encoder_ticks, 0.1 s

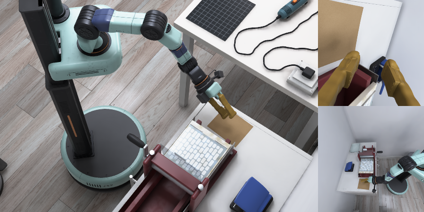R joints 23 68 87 40 -36 72, 483 -267 893, 54 -63 -55, 34 -43 84, 32. Torso joints 771. Camera 157 -972 2344, 6 47 -88, 99 -14 -1
2305,2820,3039,2508,1643,2867,32,771

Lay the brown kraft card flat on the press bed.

2305,2868,2998,2474,1645,2870,32,771
